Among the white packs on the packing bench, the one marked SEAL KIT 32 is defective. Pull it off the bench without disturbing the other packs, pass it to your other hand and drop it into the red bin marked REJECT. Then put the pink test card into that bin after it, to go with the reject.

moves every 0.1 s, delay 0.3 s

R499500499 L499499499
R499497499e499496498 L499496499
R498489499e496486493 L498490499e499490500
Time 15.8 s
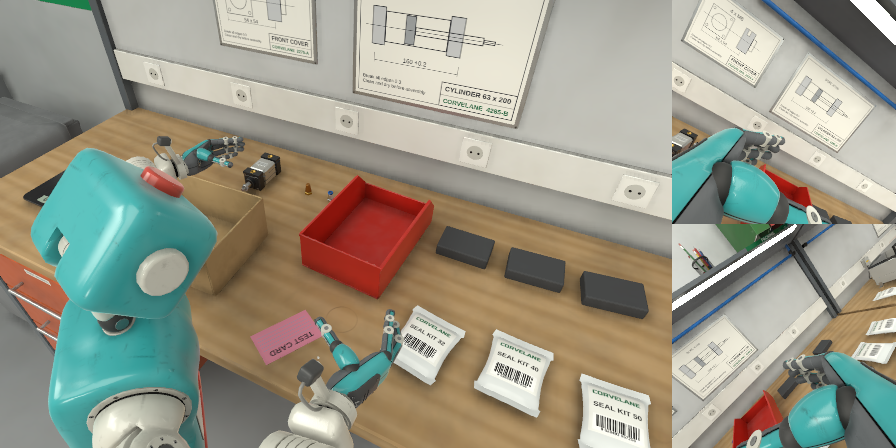C542 R505600323482499598598512518063t510492581i514569582m503570583r492570580l481569568e490645260 L452611424600501492492501400064t510508581i514431582m503430583r492430580l481431568e415663398

R498481499e494475490 L498481499e499482500
R498475499e494469490 L498475499e499476501
R499473499e496468492 L499473499e499474502
R499474499e496470493 L499475499e499476501
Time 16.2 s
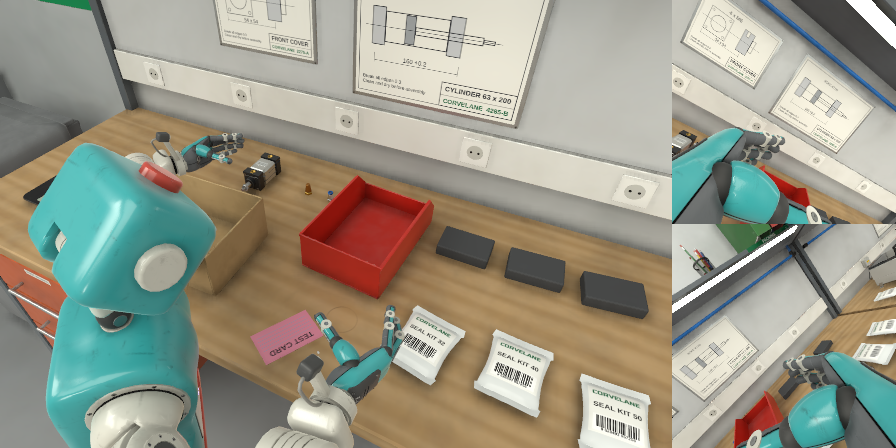C542 R505596323482499598598512518063t510492581i514569582m503570583r492570580l481569568e489640258 L452607424600501492492500400064t510508581i514431582m503430583r492430580l481431568e414659399

R500480499e494475493 L500480499e500480497
R500489499e493484494 L500489499e500488495
Re496493496
hold
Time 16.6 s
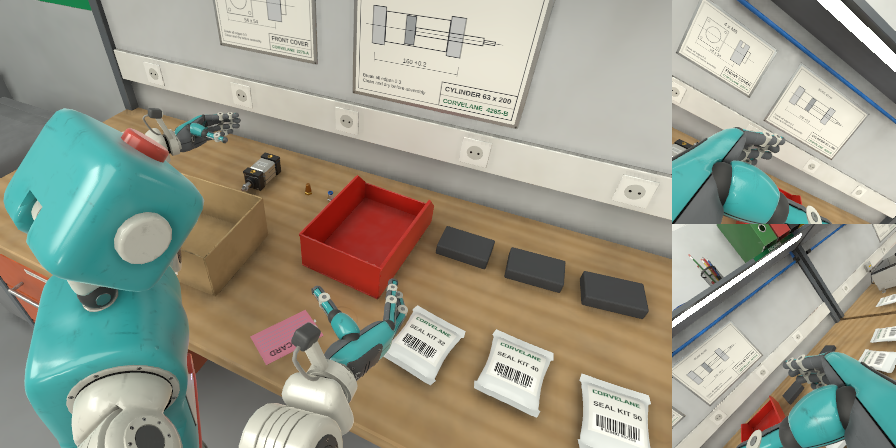C542 R505586323482499598598512518063t510492581i514569582m503570583r492570580l481569568e487627254 L452597424600501492492500400064t510508581i514431582m503430583r492430580l481431568e414649399

hold
hold
L498499500
hold
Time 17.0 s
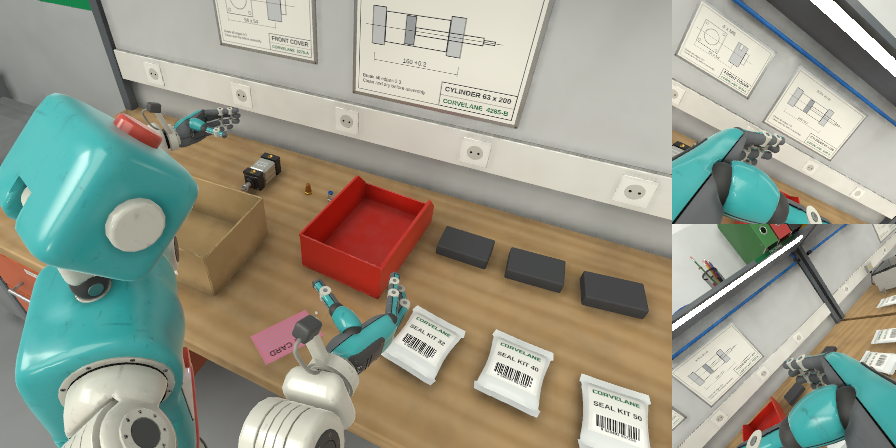C542 R505585323482499598598512518063t510492581i514569582m503570583r492570580l481569568e486625253 L453596424600501492492500400064t510508581i514431582m503430583r492430580l481431568e414648398

Rr500499500
Ri501500500r500484500l501493503
Rm501500500r501464489l503474503
Ri501500500r501461472l505460489
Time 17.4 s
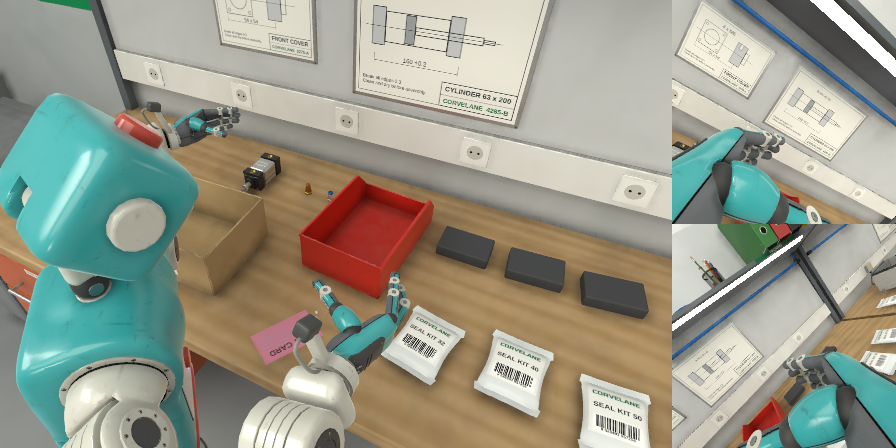C542 R505585323482499598598512518063t510492581i514569582m503570583r492570580l481569568e486625253 L452596424600501492492500400064t510508581i514431582m503430583r492430580l481431568e414648398

Ri501500500m501500500r501475468l504467471
Rm501500500r501492477l503485471
Rr500499489l500498483
Rr500500496
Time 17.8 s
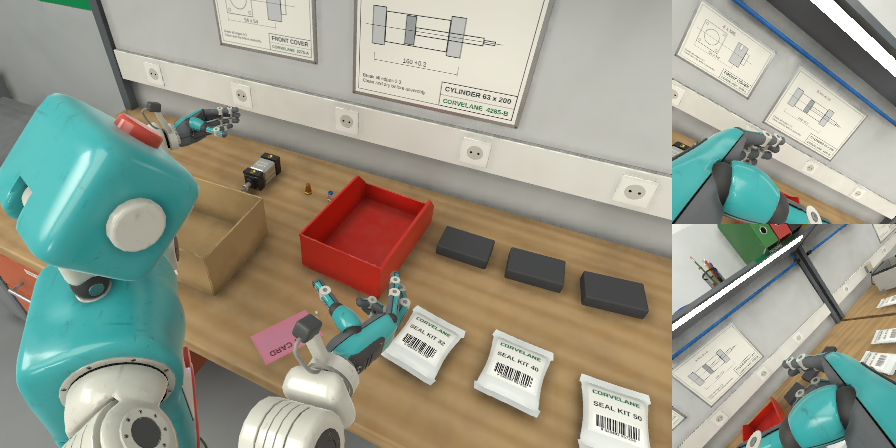C542 R505585323482499598598512518063t510492581i515569582m503570583r493529561l484532565e486625253 L452596424600501492492501400064t510508581i514431582m503430583r492430580l481431568e414648398

R499502500499500499500t500502501i500499501m500498500r500500498
R502509503494499494500l500500499
R505515506488497490500t500503501i500497501m500499500
R508520507485497488500t500517503i500493502m500493501r500500499l500500499
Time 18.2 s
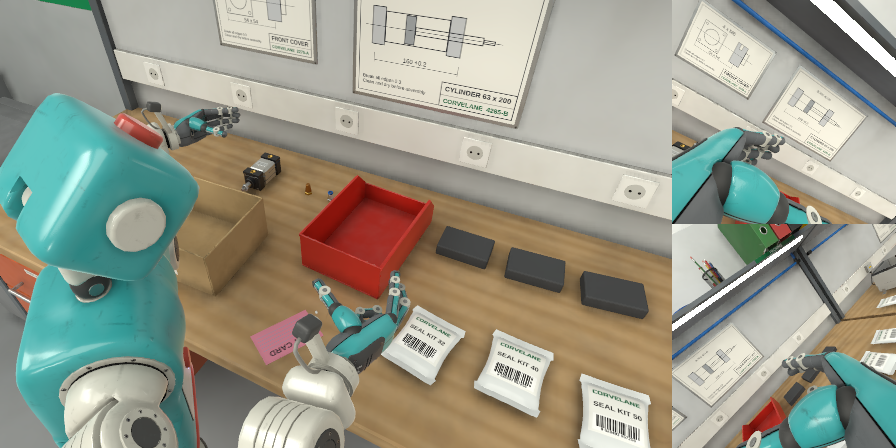C542 R505585323482500598598511518063t510493581i516569582m504569583r493526544l486525540e486625253 L452596424600501492492501400064t510508581i514431582m503430583r492430580l481431568e414648398

R511522508485497487500t500504500i500499500m500496500
R513523509485497487500t500500499i500500499
R515524510485498487500t500496498m500498499
R516526511485498486500t500499499i500502499m500498500
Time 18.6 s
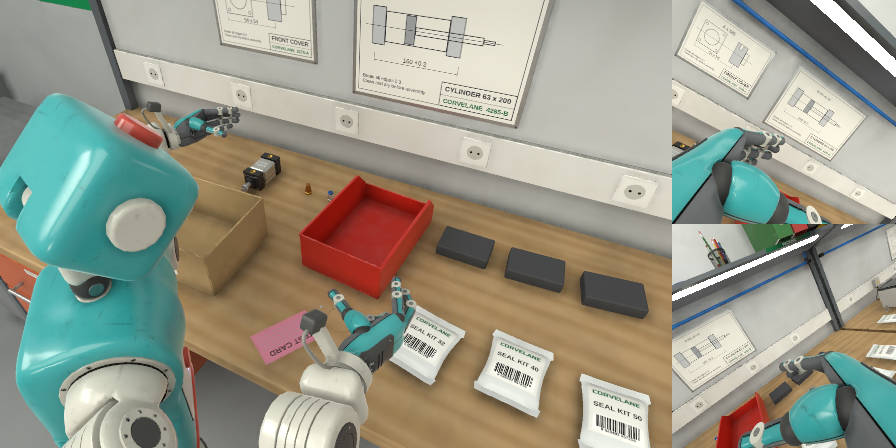C542 R509594326480521596598499521050t510503584i515563584m504564583r493526543l486525539e486626254 L452596424600501492492501400064t510508581i514431582m503430583r492430580l481431568e414648398

R517527512485498486500t500502500i500502499m500496500
R518528512486498486500i500503499
R519530512486498486500t500510501m500496500
R519532513486498486500t502529496i500492501m500487498r500501499l501501499
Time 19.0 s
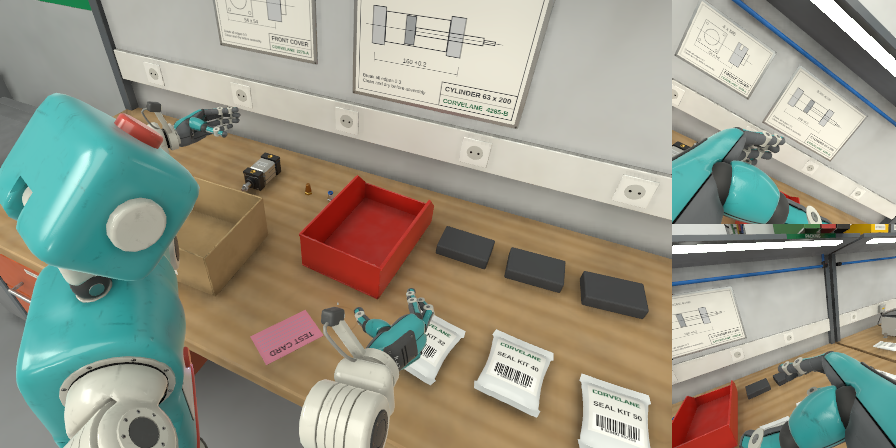C542 R515604330482542589596486525052t510500582i515562584m504562583r493526543l486525539e488627256 L452596424600501492492500400064t510508581i514431582m503430583r492430580l481431568e414648398

R519533513486498486500t500501500i501496499m500499500r500501500l501500500
R518535514487498485500t501513497i500495500m500493499
R517537514487497485500t499486501i500502498m500505501r500500501
R514539513487497484500t499489500
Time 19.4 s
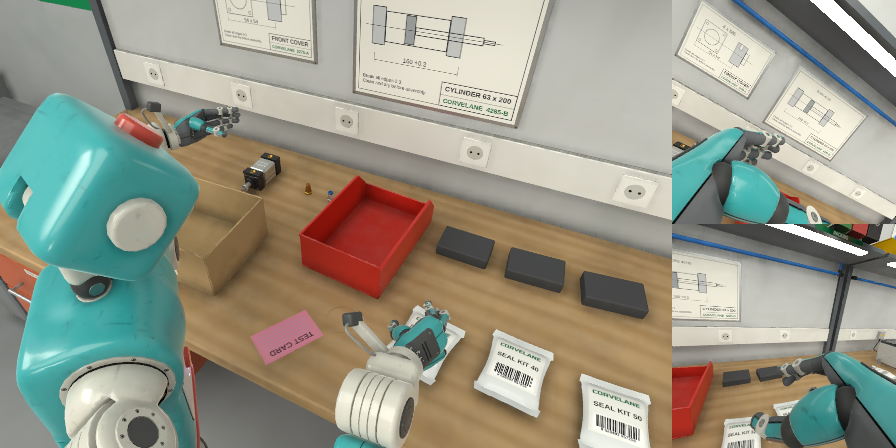C542 R523617336490562578591473532028t511517582i515557585m504553582r493527543l486526539e490630261 L452596424600501492492500400064t510508581i514431582m503430583r492430580l481431568e414648398

R511541513488497484500t499488500
R507544513489497484500m500502500
R502546512489496484500
R496549511490494484500
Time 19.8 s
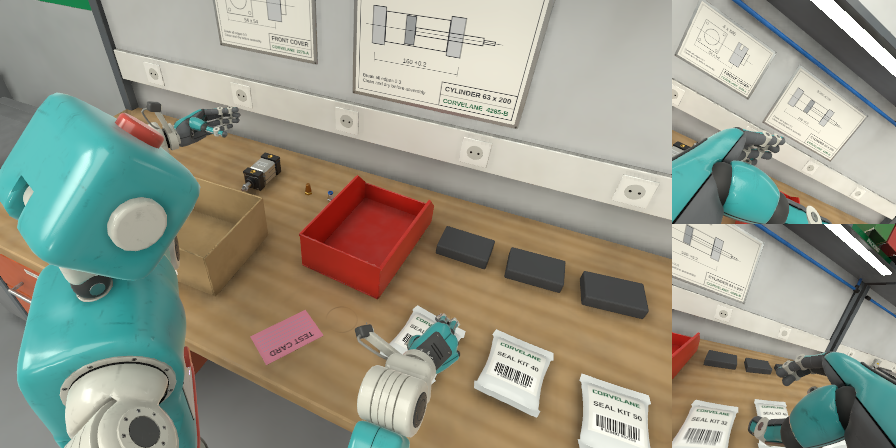C542 R531634342503576565582460542040t510507583i515557583m504557583r493527544l486526539e491634267 L452596424600501492492500400064t510508581i514431582m503430583r492430580l481431568e414648398

R490551511491493484500
R485552510492491485500
R482550510494489488500
R486543510496491492500
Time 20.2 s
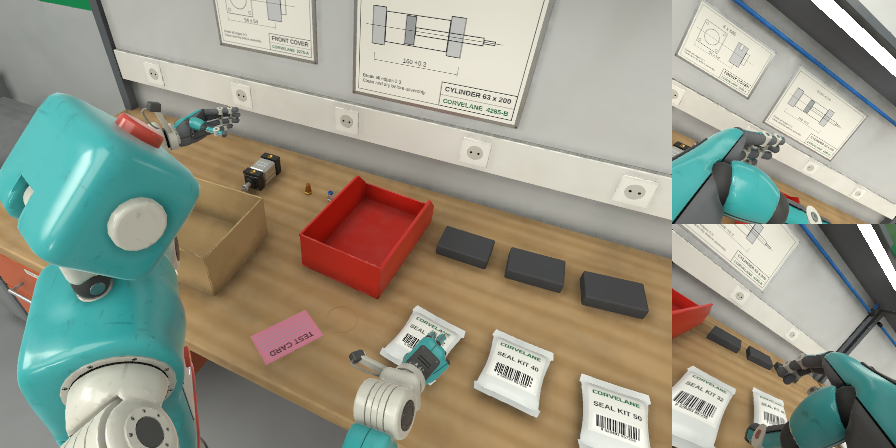C542 R531654347518582554568450554044t510504582i515558583m504558583r493527544l486526539e489641271 L452596424600501492492500400064t510508581i514431582m503430583r492430580l481431568e414648398

R492533508498494496500
R496518505
hold
R499500499500500500500
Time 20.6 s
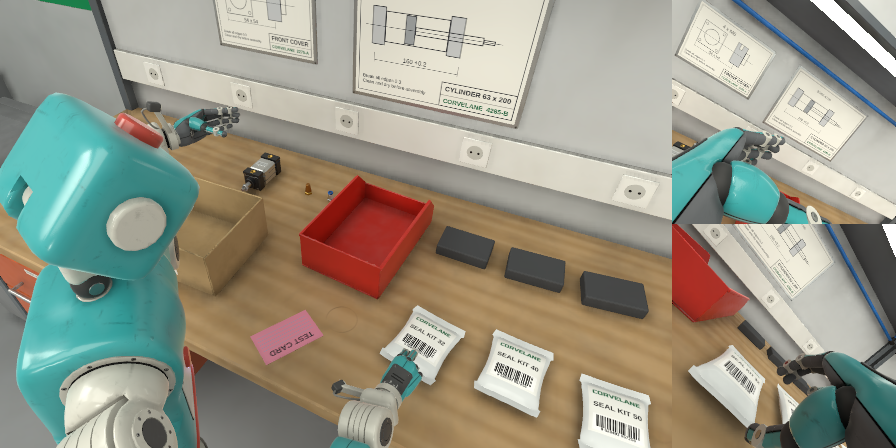C542 R526675352524583550551445567044t510504582i515558583m504558583r493527544l486526539e483649276 L452596424600501492492500400064t510508581i514431582m503430583r492430580l481431568e414648398

hold
L499499498
hold
R499499498
R499498497
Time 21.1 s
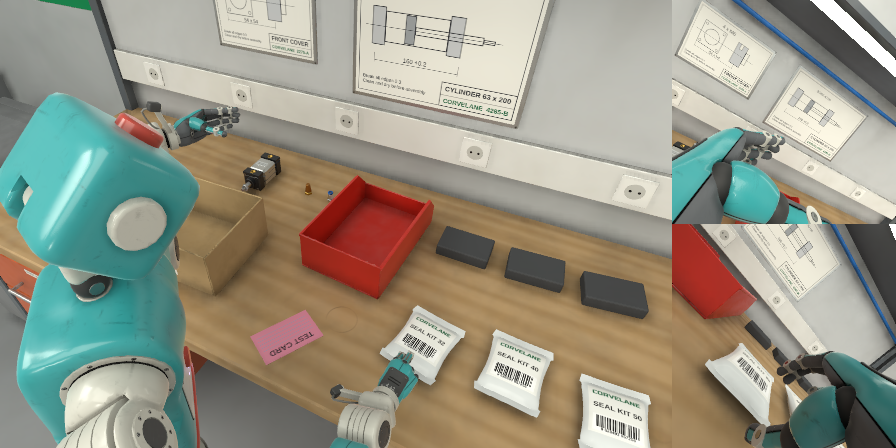C542 R525677353523583550550445567044t510504582i515558583m504558583r493527544l486526539e483649277 L452596424600501492492500400064t510508581i514431582m503430583r492430580l481431568e414648398

hold
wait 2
R503507505 L504502497504504504500t500499500i500501500m500501500r500501500
R507514511 L509505495507508508500r500502500l500501501
R509519515 L512507495508510511500t500492502i500505501m500504500
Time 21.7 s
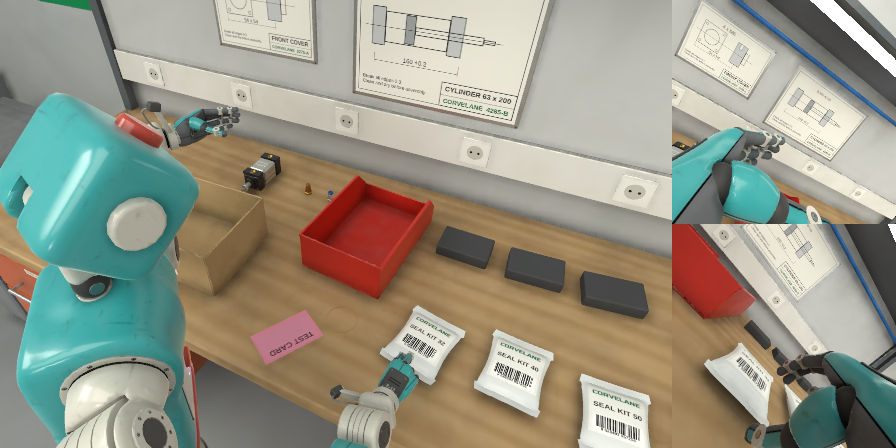C542 R525676352523583550550445567044t510504582i515558583m504558583r493527544l486526539e483649276 L452596424600501492492500400064t510508581i514431582m503430583r492430580l481431568e414648398

R509521516 L512508494508510511500t500499500i500501500m500502500r500502500
R509518514 L512509494509510511500r500501500
R508513512 L512510493509510511500t500501500i500499500m500501500r500501500l500501501
R507509510 L512512492509510511500r500501500
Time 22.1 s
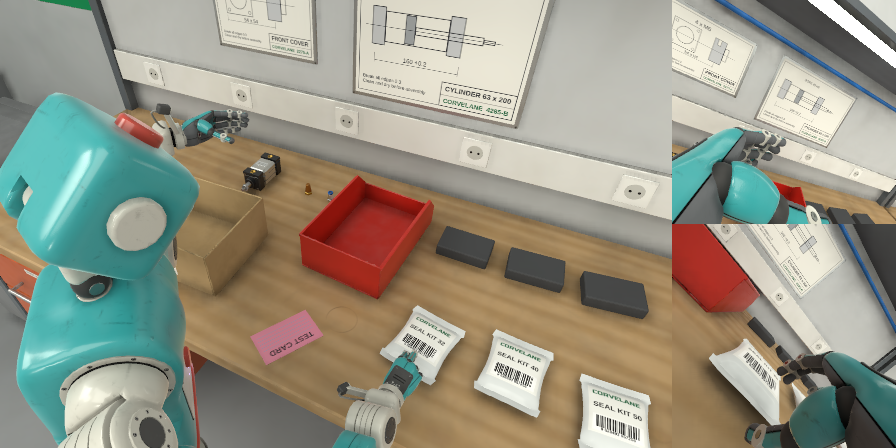C542 R528683357523583550550445567044t510504582i515558583m504558583r493527544l486526539e485649282 L457599423597514482481508402061t510504582i514434583m503433583r492432580l481432568e413647399

R506505508t500505500i500497500m500495500 L513513492509509511500t500498500i500502500r500502500l500502501
R504502504 L514513493510509510500t500492501i500505501m500501500
R501501501t500505500i500497500m500495500 L515514492511509510500t500499500i500502500m500502500r500502500
R500501501t500505500i500496500m500495500 L516514492511508510500t500496500i500503500m500503500l500501500
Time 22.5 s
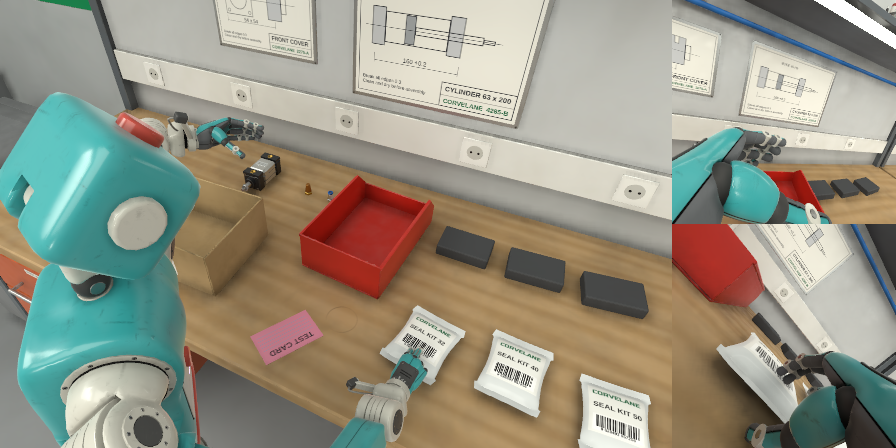C542 R532688363523583550550445567043t510505582i515558583m504557583r493527544l486526539e487648293 L462604420590532471465515408061t510504582i514433583m503434583r492433580l481433569e412646400

R500501500t500504500m500495500 L516514491511508510500t500502500i500499500m500501500
R500501500t500504500i500496500m500495500 L516514491511508510500i500499500l500501501
Rt500503500i500495500m500495500 L517514490511508510500t500502499
R500500501t500503500i500494500m500495500 L519514490512508509500l501501501
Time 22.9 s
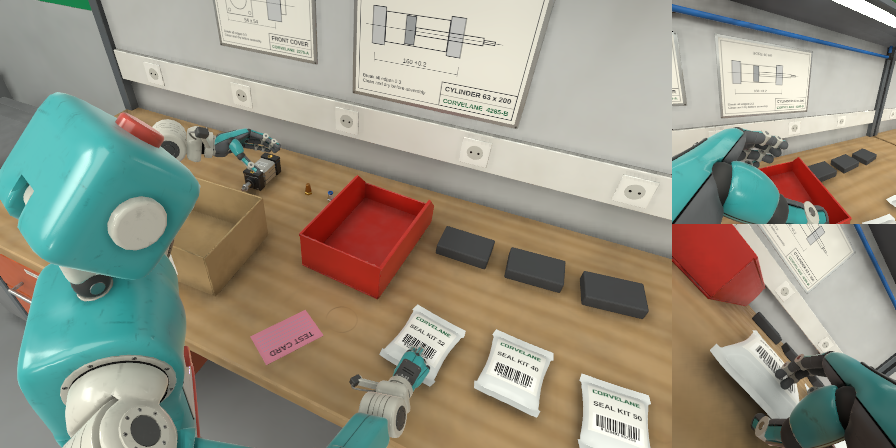C542 R533689364523583550550445567028t510513582i515553583m504550583r493527544l486526539e488646297 L469612417579552466449523417054t510500583i514437583m503436583r492435580l481436569e411645400

R500500501t500504500i500494500m500495500 L521512490512508508500l501500500
R500500501i500493500m500495500 L522510489512508508500
R500500501t500504500i500493500m500494500 L523509488513508507500l500499500
R500499500t500504500i500493499m500494499 L525507487514508505500
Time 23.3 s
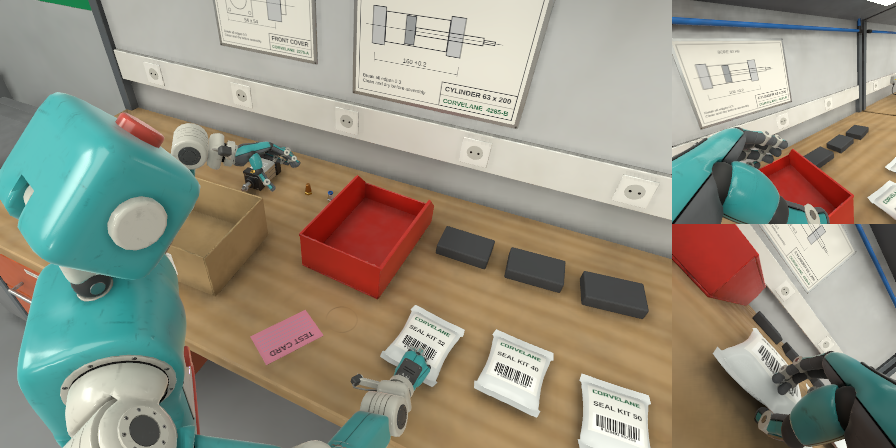C542 R534690365523583550550445567020t510516582i515547583m504544583r493527544l486526539e488646298 L476617414568566468438528426056t510501582i514436583m503436583r492435580l482436570e411643402

Ri500493499m500494499 L528504487514509503500
Rt500504500i500494500m500495500 L530501486514510501500
R498498499t499504500i500495500m500496500 L531499486513510499500
R498495499t499505500i500494499m500495500 L532500486511510496500
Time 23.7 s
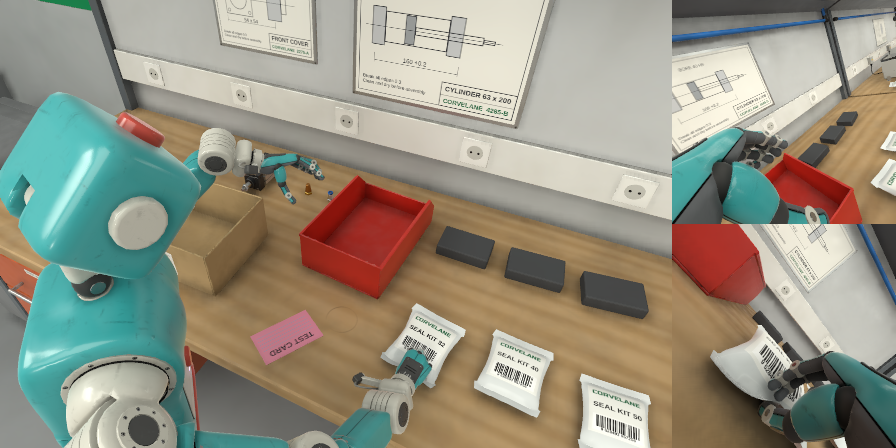C542 R534690366523583550550445567007t510521582i515539583m504537583r493527544l486526539e489645300 L487621410558577474427534440056t510502582i514436583m503436583r492435580l482436570e413638407

R497492498t500505500i500494498m500494500 L531501486509511494500
R495486497500500502500t500506500 L525503487507510493500
R492479497501500504500t500508499 L518504489504508494500
R489470497502501506500t501509498 L509503493
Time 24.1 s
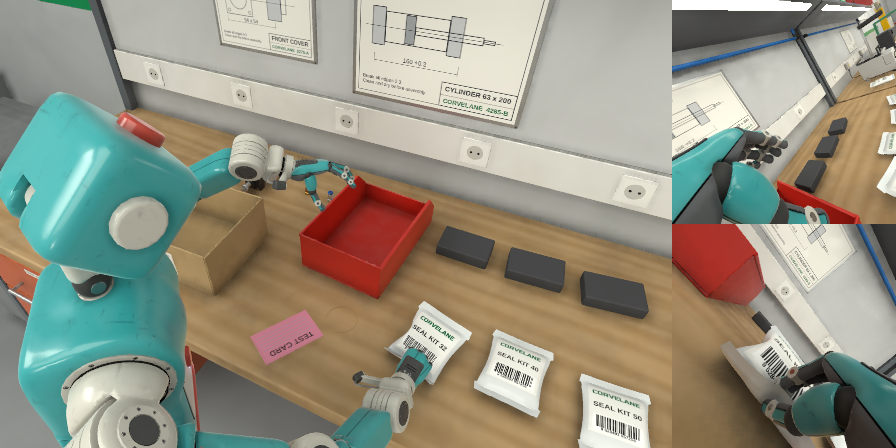C542 R534689366523583550550445567000t509523583i516532583m505532584r493527544l486526539e489645299 L502622405557579479421547461056t510502582i514436583m503436583r492435580l482436570e422629413

R487461497503502508500m499495497 L502501497501501499500
R488452499503502510500t501512496i498495498m498493496r500500499
R491446502503502511500t502517493i496493497m497490494r500500498l500500498e509489492
R494444506504502512500t502519492i496492496m498489493
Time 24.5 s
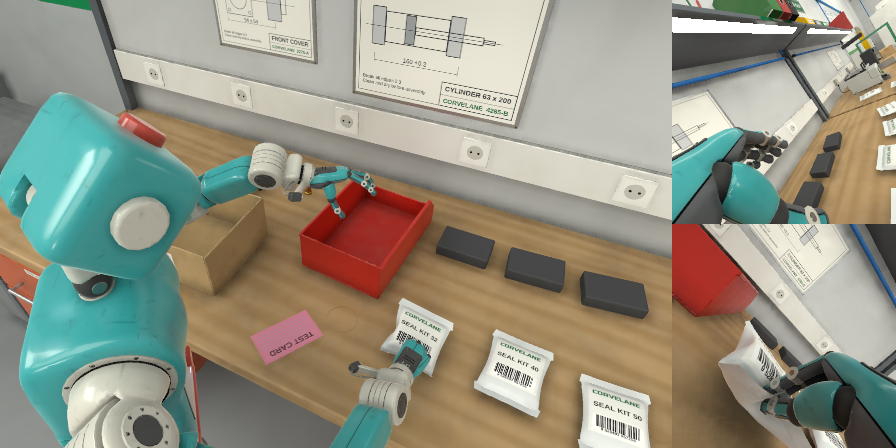C542 R532679365518584551554448566000t510524584i517531582m505532585r493527544l486526539e489646292 L508623402560577478421552468056t510502582i514436583m503436583r492435580l482436570e425631412

R497445509505502513500r500500498
R498446513505503514500r500500498l500500498
R497448516504503515500
R494453519505503515500r500500498
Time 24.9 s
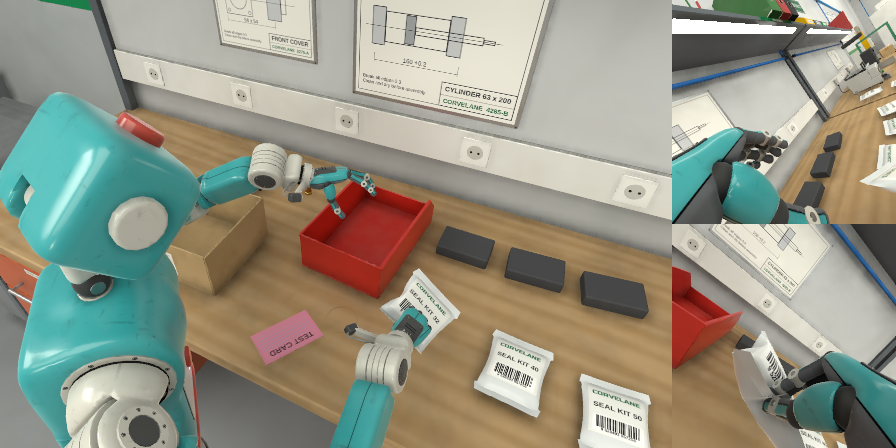C542 R528658367506583555565455561000t509526583i513533583m504531584r493527542l486526538e492642287 L508623402560577479421552469056t510502582i514436583m503436583r492435580l482436570e425631412

R490461520505503514500l501500498
R486473519504502512500r500500498 L499499498
R486484515503502510500i500488495
R491493507r500501499l500501499
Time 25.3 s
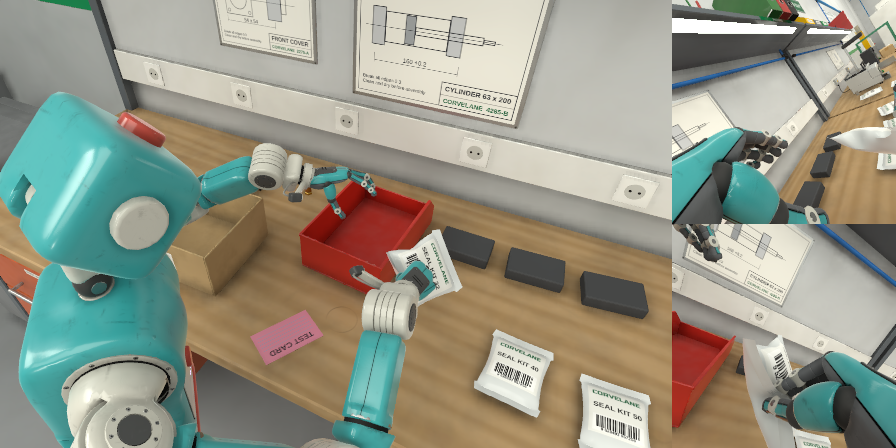C542 R527637375491579560576466556000t509526583i512534583m504531584r494526540l486526536e498634294 L508623402560577479421552468056t510502582i514436583m503436583r492435580l482436570e425631412

R496497501
Ri495492496
Rm499493496r500501499l500501500
hold
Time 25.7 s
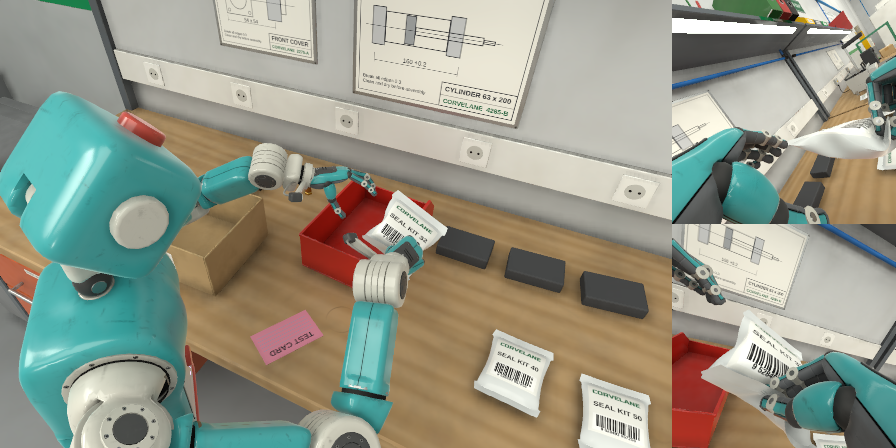C542 R522631380484576563580473553000t512525583i518531582m504528583r494527538l486526534e498631301 L508623402560577479421552468056t510502582i514436583m503436583r492435580l482436570e426631412

hold
hold
R498500498 L497499498
hold
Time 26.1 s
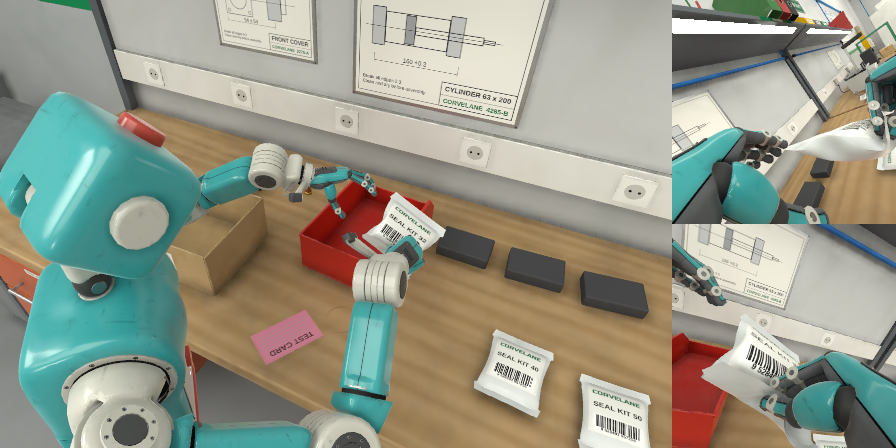C542 R522631380484576563580473553000t512525583i517531582m504528583r494528537l486527534e498631301 L508623402560577479421552468056t510502582i514436583m503436583r492435580l482436570e426631412

hold
hold
hold
hold
hold
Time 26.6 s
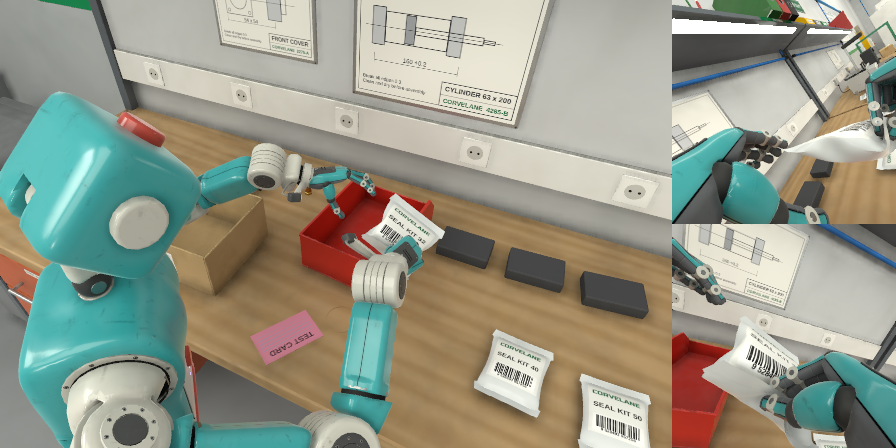C542 R522631380484576563580473553000t512526583i518532582m504528583r494528537l486527534e498631301 L507623402560577479421552468056t510502582i514436583m503436583r492435580l482436570e425631412

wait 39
R503496499499502508500 L502498494506504497500
R507494500499503515500 L506496490513507494500
R508495505499504518500 L509495488517508493500
R505497511499504517500 L509494490517508493500
R500500516498503512500 L507492501516508492500
R496503517499501507500 L504490512515508492500
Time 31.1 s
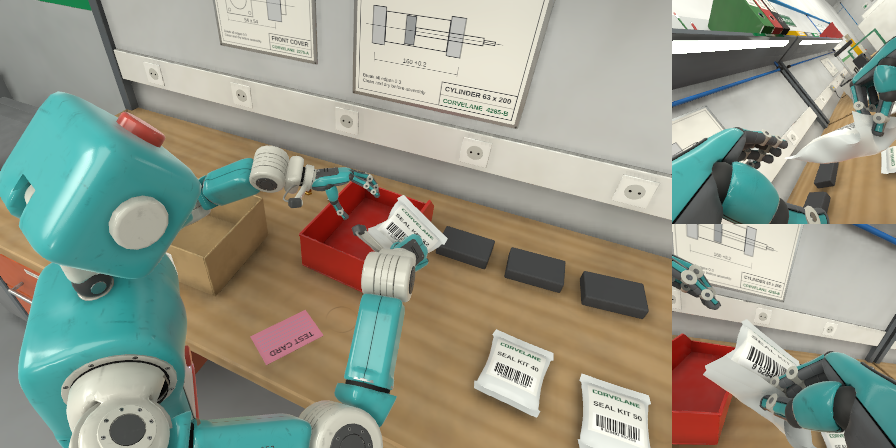C542 R524630381475574563585485551000t512526583i518532582m504528583r494528537l486527534e499629302 L509622400562576484422559480056t510502582i514436583m503436583r492435580l482436570e426631412

R496503511500501503500 L502489519513507492500
L502489519511506493500
R498499498500500500500 L501493511
L500497503502501498500
